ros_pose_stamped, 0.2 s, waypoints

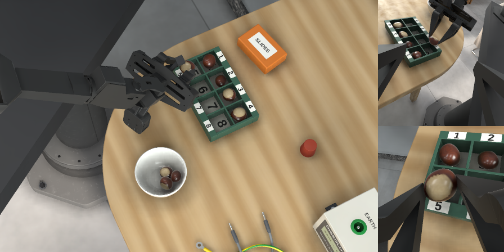R 362 -6 57, 15 75 -65, 98 -18 2, 30. L 321 194 206, 18 -89 -41, -97 -22 6, 66. Camera 625 -545 1199, -16 35 -92, 88 47 3
right_pose: {position: {x: 0.3616, y: -0.0056, z: 0.0572}, orientation: {x: -0.696, y: -0.583, z: -0.327, w: 0.261}}
right_gripper: {position: 0.0302}
left_pose: {position: {x: 0.3208, y: 0.1941, z: 0.2058}, orientation: {x: 0.667, y: -0.512, z: 0.409, w: 0.355}}
left_gripper: {position: 0.0660}

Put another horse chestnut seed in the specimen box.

right_pose: {position: {x: 0.3646, y: 0.0017, z: 0.0546}, orientation: {x: -0.690, y: -0.582, z: -0.337, w: 0.266}}
right_gripper: {position: 0.0266}
left_pose: {position: {x: 0.3209, y: 0.1939, z: 0.2058}, orientation: {x: 0.667, y: -0.512, z: 0.409, w: 0.354}}
